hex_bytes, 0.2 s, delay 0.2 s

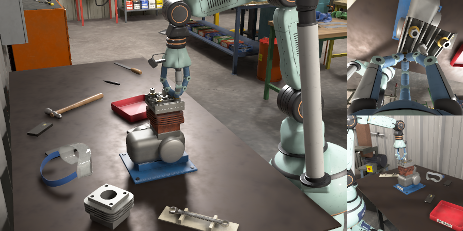R 7 447 1166, 0 100 0, -16 0 99, 7, tips 0 -12 145, 10 5 145, -10 5 145. Base. Camera 711, 0 41 91, 100 0 0

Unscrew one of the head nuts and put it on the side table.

8008008007FF80629CF31800800800800800800800800800800800800
